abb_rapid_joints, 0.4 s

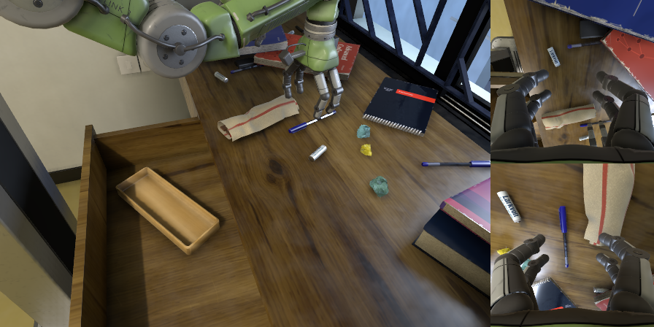R joints -14 29 13 63 133 131 41, 592 -67 858, 1 1 -100, -28 96 0, 81, tips 18 -49 147, 18 48 147, -18 49 147, -18 -49 147. L joints -5 -11 62 62 62 -150 -113, 498 163 916, 0 0 -100, 100 0 0, 72, tips 18 44 147, 18 -44 147, -18 -44 147, -18 44 147. Torso joints 735. Base. Camera 265 -617 1256, 22 69 -69, 95 -30 0
T_ROB_R: MoveAbsJ [-14.2,28.7,12.8,62.9,132.9,130.6,40.9], vmax, fine, tool0;
T_ROB_R: g_MoveTo 81.1;
T_ROB_R: Set_thumb [18.4,-48.7,146.5];
T_ROB_R: Set_index [18.4,48.4,146.5];
T_ROB_R: Set_middle [-18.4,48.8,146.8];
T_ROB_R: Set_ring [-18.4,-48.6,146.5];
T_ROB_L: MoveAbsJ [-4.7,-10.6,61.9,62.5,62.2,-150.3,-113.3], vmax, fine, tool0;
T_ROB_L: g_MoveTo 72.2;
T_ROB_L: Set_thumb [18.1,44.1,146.6];
T_ROB_L: Set_index [18.4,-44.1,146.8];
T_ROB_L: Set_middle [-18.4,-43.6,146.7];
T_ROB_L: Set_ring [-18.4,43.6,146.6];
Set_torso [734.6];
Set_base [0.0,0.0,0.0];

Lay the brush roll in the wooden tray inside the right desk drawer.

T_ROB_R: MoveAbsJ [-18.2,20.5,19.3,69.9,125.3,141.3,38.5], vmax, fine, tool0;
T_ROB_R: g_MoveTo 81.7;
T_ROB_R: Set_thumb [18.4,-48.8,146.5];
T_ROB_R: Set_index [18.4,48.5,146.6];
T_ROB_R: Set_middle [-18.4,49.8,146.5];
T_ROB_R: Set_ring [-18.4,-49.5,146.4];
T_ROB_L: g_MoveTo 71.9;
T_ROB_L: Set_thumb [18.1,43.5,146.6];
T_ROB_L: Set_index [18.4,-43.6,146.8];
